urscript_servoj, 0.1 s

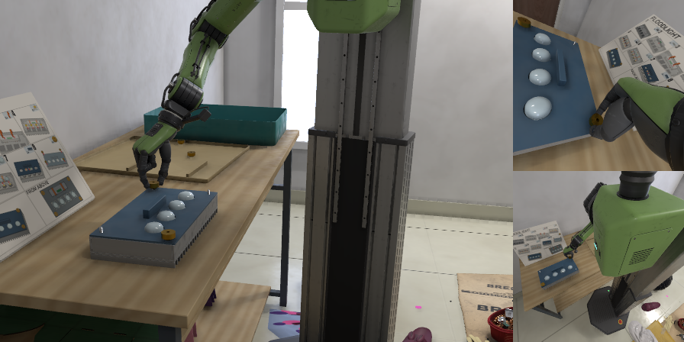R joints -43 50 115 -43 67, 283 -387 71, 1 -1 -100, 93 -38 1, 11, tips 14 30 125, 15 66 126, 7 45 62, -10 43 56. Torso joints 843. Base. Camera 1269 363 461, -86 -42 -28, -44 90 2
servoj([-0.7553, 0.8772, 2.0058, -0.7419, 1.1661])
rq_move(226)
set_thumb([0.014, 0.030, 0.125])
set_index([0.015, 0.066, 0.126])
set_middle([0.007, 0.045, 0.062])
set_ring([-0.010, 0.043, 0.056])
set_torso([0.843])
set_base([0.000, 0.000, 0.0000])

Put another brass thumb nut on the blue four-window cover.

servoj([-0.7533, 0.8740, 2.0007, -0.7377, 1.1630])
rq_move(255)
set_thumb([0.016, 0.039, 0.122])
set_index([0.016, 0.057, 0.123])
set_base([0.000, 0.000, -0.0001])
